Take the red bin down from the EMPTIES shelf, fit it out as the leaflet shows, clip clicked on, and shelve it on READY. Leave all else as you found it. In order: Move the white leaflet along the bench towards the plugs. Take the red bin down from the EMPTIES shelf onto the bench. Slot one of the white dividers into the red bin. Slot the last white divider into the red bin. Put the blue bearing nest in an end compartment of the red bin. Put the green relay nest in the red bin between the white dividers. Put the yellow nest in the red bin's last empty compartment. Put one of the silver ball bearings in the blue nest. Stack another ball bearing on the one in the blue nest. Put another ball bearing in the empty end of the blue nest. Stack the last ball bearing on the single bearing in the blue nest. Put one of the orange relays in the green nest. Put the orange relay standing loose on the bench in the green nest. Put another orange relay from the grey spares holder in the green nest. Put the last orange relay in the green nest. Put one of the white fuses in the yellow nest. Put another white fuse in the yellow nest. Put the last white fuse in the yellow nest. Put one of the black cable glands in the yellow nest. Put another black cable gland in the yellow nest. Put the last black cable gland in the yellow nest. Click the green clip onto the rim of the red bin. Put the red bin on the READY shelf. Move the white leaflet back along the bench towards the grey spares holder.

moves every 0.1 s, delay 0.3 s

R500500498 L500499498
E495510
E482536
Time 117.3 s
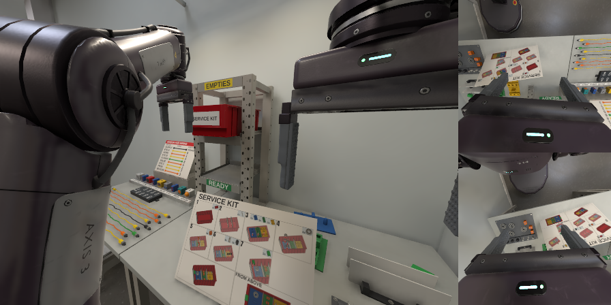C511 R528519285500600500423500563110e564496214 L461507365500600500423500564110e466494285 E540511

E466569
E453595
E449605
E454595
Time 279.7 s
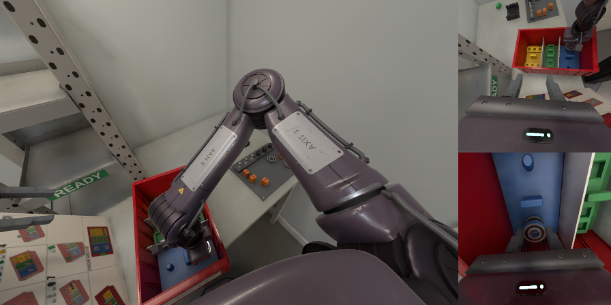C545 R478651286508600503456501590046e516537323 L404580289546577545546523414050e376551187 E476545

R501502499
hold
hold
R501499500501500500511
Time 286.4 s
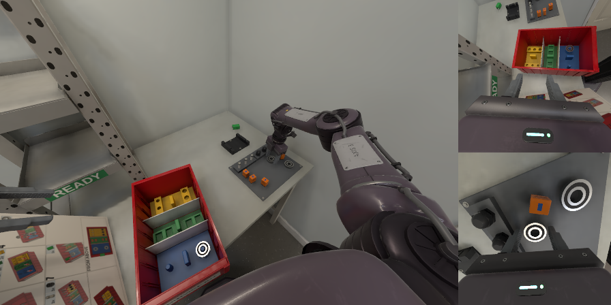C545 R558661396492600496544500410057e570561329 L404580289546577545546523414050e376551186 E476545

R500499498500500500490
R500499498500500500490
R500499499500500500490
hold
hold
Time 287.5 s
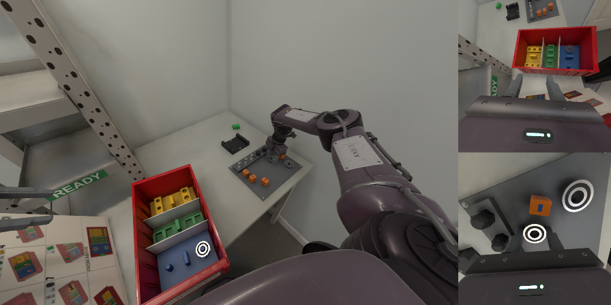C545 R558661396492600497544500410047e571561329 L404580289546577545546523414050e376551186 E476545

R470465464
R465472460
R463478458
R463482457e506492495
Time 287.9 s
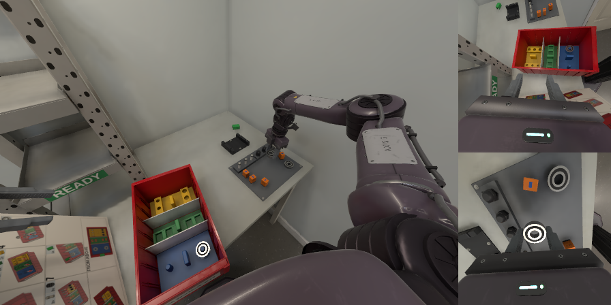C545 R551642388492600497544501410047e583548324 L404580289546577545546523414050e376551186 E476545

R463484456
R462486456e498490500
R462488456e493490503
R462489455e490491505
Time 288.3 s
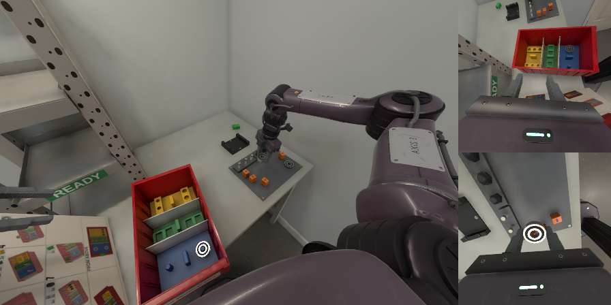C545 R536632371493600497544501410047e590544320 L404580289546577545546523414050e376551187 E476545

R462491455e484487507
R462492455e480484508
R462493455
R462494455
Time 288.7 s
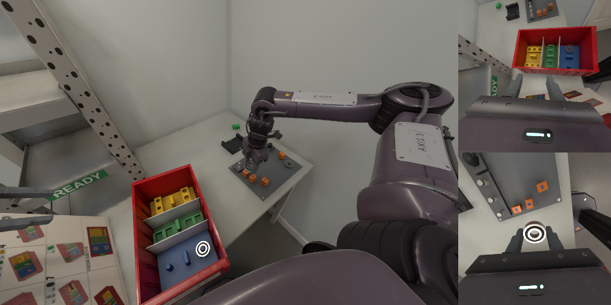C545 R519627352493600497544501410047e588541321 L404580289546577545546523414050e376551187 E476545

R462495455
R462496456e461492511
R463497456
R463497456
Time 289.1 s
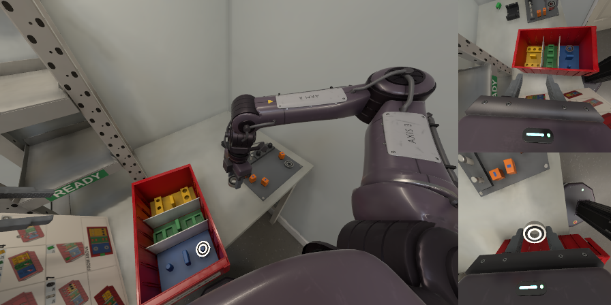C545 R502624332493600497544500410047e578536325 L404580289546577545546523414050e376551187 E476545

R463498455
R463500456e448498502
R463502456e446499498
R463502456e445501494
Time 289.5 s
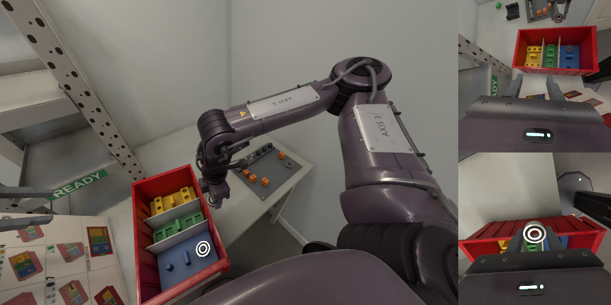C545 R485622312493600497544500410046e559533329 L404580289546577545546523414050e376551187 E476545

R463505456e444504489
R465508457e447507486
R469510462e453510484
R476512470e463510485
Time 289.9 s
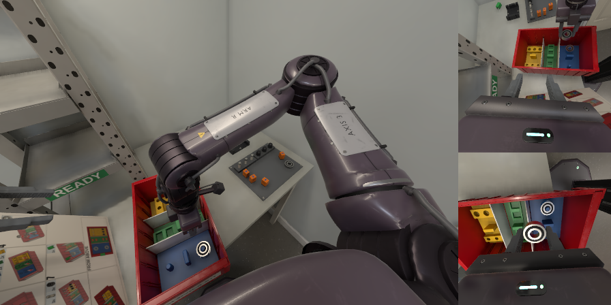C545 R468623293493600496544500410046e535532328 L404580289546577545546523414050e376551187 E476545

R485512481e476508489
R493510489
R498506495
R500502498
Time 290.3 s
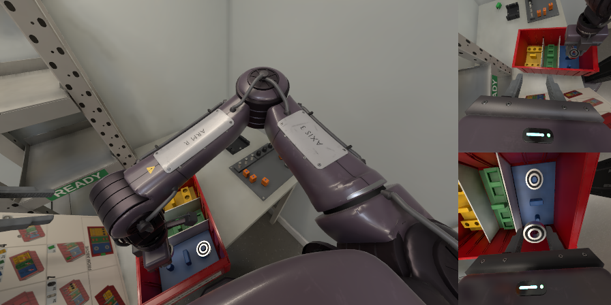C545 R454628276493600496544500410046e514536322 L404580289546577545546523414050e377551187 E476545

R500500499
hold
hold
hold
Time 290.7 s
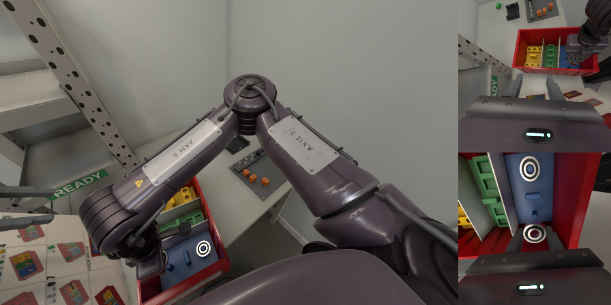C545 R451631273493600496544500410046e510538320 L405580289546577545546523414050e376551187 E476545

hold
hold
R502499500
R503499501
hold
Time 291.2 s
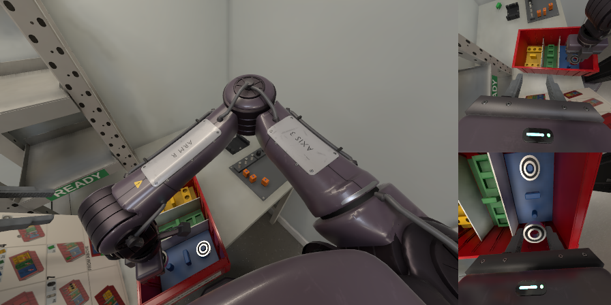C545 R451632273493600496544500410046e510538320 L404580289546577545546523414050e376551187 E476545

hold
hold
R502512498
R502524498
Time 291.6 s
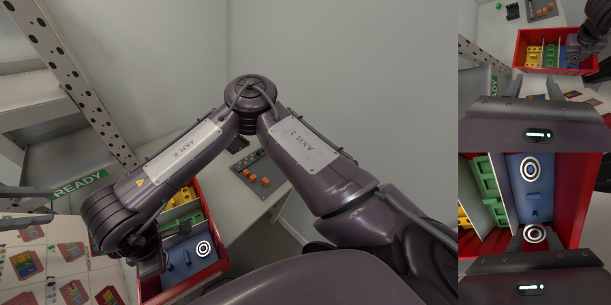C545 R451632274493600496544500410046e511538320 L404580289546577545546523414050e376551187 E476545

R502528498
R501527499
R502527499
R502525500
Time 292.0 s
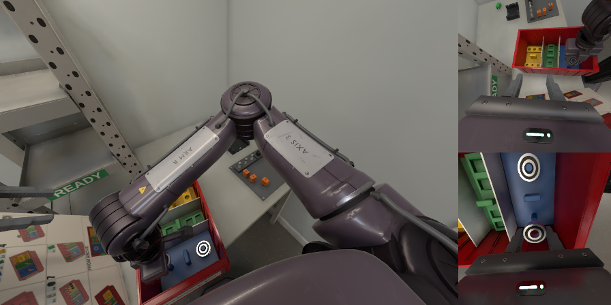C545 R452639273493600496544500410046e509541320 L404580289546577545546523414050e376551187 E476545

R502519500
R501515500e496505498
R501513499e495504497
R501512499
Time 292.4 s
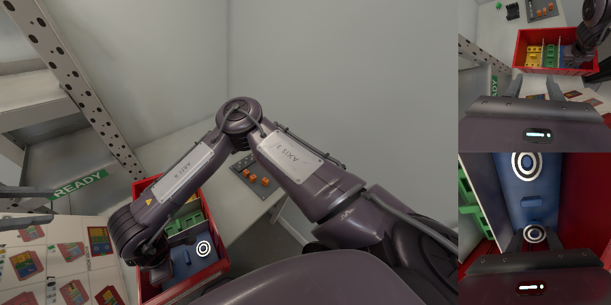C545 R452651273493600496544500410046e507549320 L404580289546577545546523414050e376551187 E476545

R502513499
R501512500
R501507500
hold
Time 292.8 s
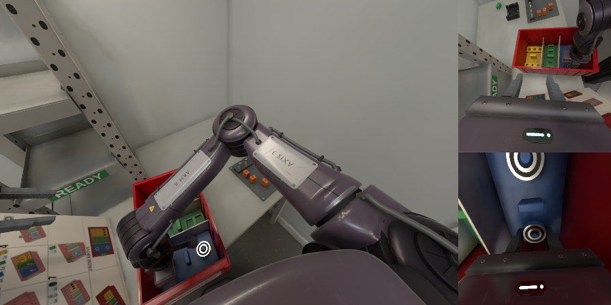C545 R452658273493600496544500410046e506553319 L404581289546577545546523414050e377552187 E476545

hold
R502500499500500501511
hold
R501500499500500500500
hold
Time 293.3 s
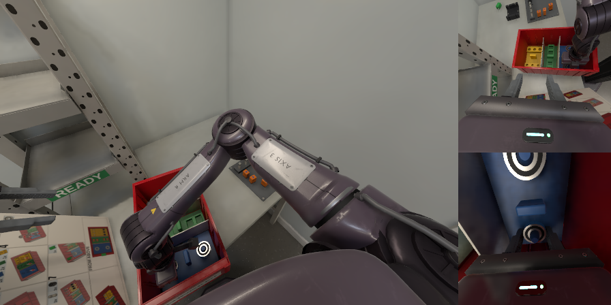C545 R452661273493600496544500410047e505555318 L404581289546577545546523414050e377552187 E476545

hold
hold
R502487500
R502465500
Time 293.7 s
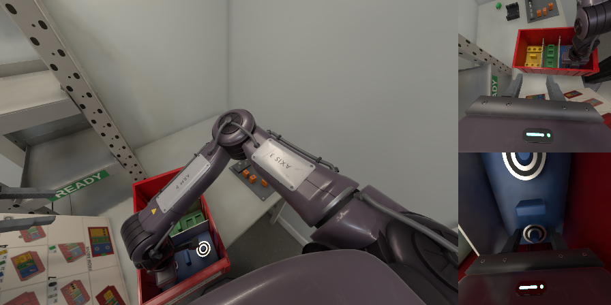C545 R452661273492600496544500410058e505555318 L404581289546577545546523414050e377552187 E476545

R501450500
R501446500e509469502
R504451512500502500500e516469504
R509460530500504499500e528475511
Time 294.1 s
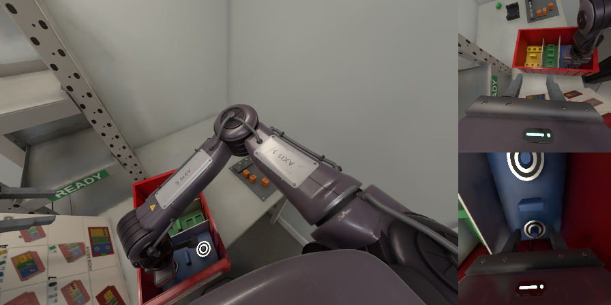C545 R452654273492600496544500410058e507551319 L405581289546577545546523414050e377552187 E476545

R518470543500506499500
R531479547500506500500
R541485545500506500500
R545489542500505500500
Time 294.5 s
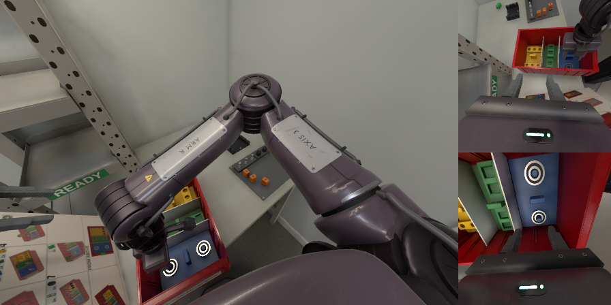C545 R453631280492600497541500409058e515537323 L405580289546576545546523414050e377551188 E476545

R546492540500505500500e557494506
R546493540500505499500
R547493539500505499500
R548495539500505500500e555497491
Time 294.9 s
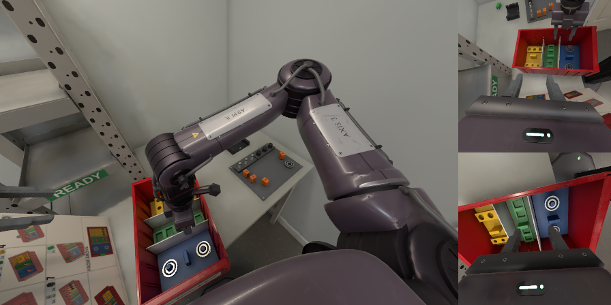C545 R469624300492600497533500406058e540534329 L404580289546577545546523414050e376551187 E476545

R549496539500504500500e551492485
R549496539501504500500e547496483
R549496538501505499500
R549497537500505499500
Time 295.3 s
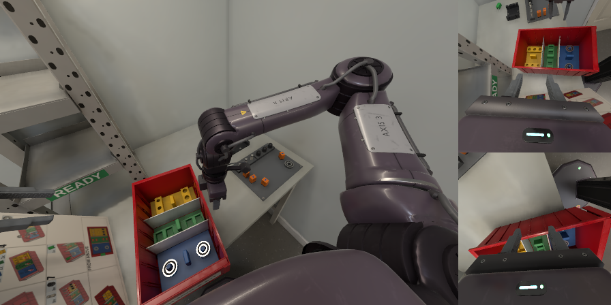C545 R489622318491600497525500403058e566532328 L404581289546576545546523414050e376551187 E476545

R550499537500505500500
R550500537500505500500
R550500537501504499500e523508485
R549500537501504499500e516506488
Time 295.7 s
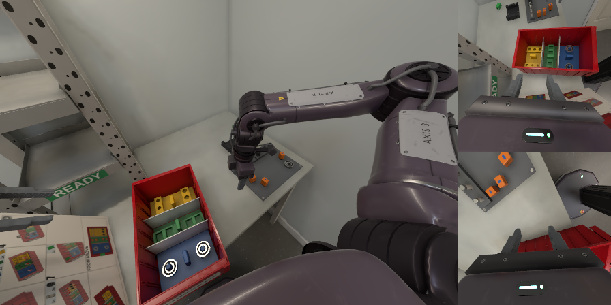C545 R510620335491600498519500402058e586534320 L404580289546577545546523414050e376551187 E476545

R549500537500505499500e514508490
R550501537500505500500e510506492
R550503536501505500500
R549504536501505499500
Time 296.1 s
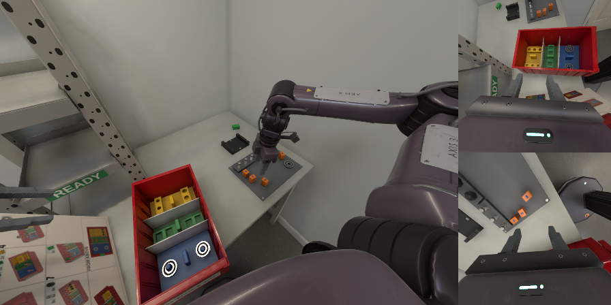C545 R532620352491600499512500401058e598539312 L404580289546577545546523414050e376551187 E476545

R550506536501505499500
R549507536501505499500
R548513534500505499500
R544520532501506499500
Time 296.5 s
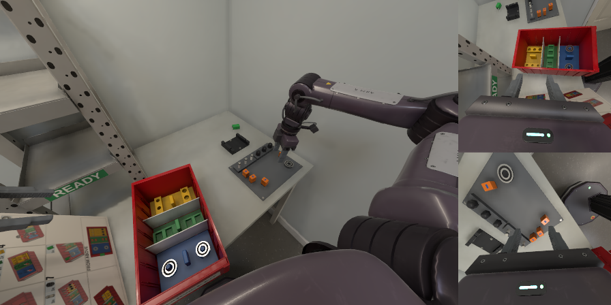C545 R554622368491600499505499400058e602541309 L404580289546577545546523414050e376551187 E476545

R533526525501505499500
R516530513
R504526504501501500500
R500517500
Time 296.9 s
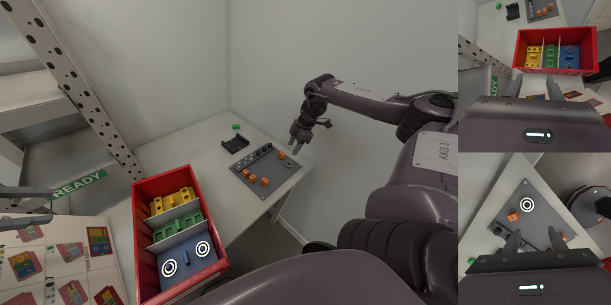C545 R575628383491600500496499400058e598543313 L404580289546577545546523414050e376551187 E476545

R499509499
R499504500
R499501499
R499500499
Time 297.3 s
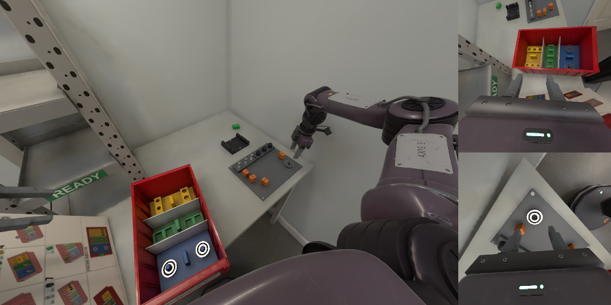C545 R580639387491600500494499400058e595547316 L404580289546577545546523414050e376551186 E476545

hold
hold
hold
hold
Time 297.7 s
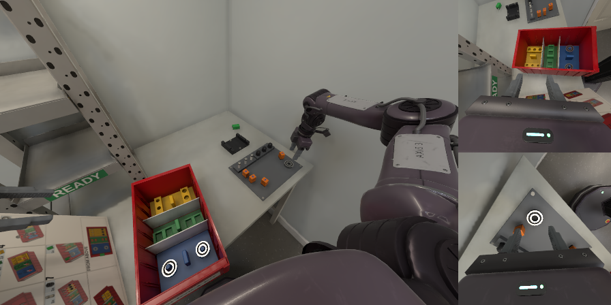C545 R580641387491600500494500400058e595547316 L404580289546577545546523414050e376551187 E476545

hold
R499499498
R498498497
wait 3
R501516499500500499500
R501532499e494518508
